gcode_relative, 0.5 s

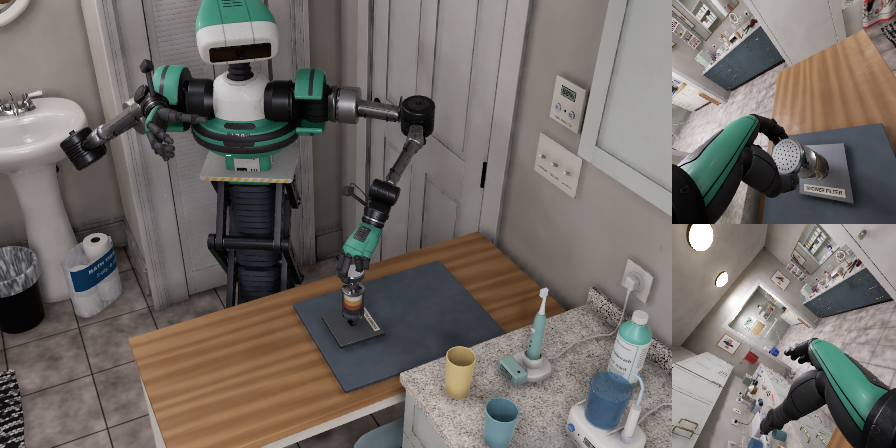R 527 -21 625, 43 90 0, 90 -43 -3, 96, tips 15 -12 123, 21 106 124, 4 106 125, -13 107 122, -28 104 102. L 475 352 205, -2 1 -100, -82 57 2, 50, tips 13 -16 124, 23 -82 125, 6 -80 125, -10 -42 56, -22 -42 51. Base. Camera 1956 418 1390, -82 -6 -57, -7 100 -1

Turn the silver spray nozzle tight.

T2 G91 G1 X2.4 Y0.9 Z0.1 A-1.0 B-1.4 C-50.0 S35.2
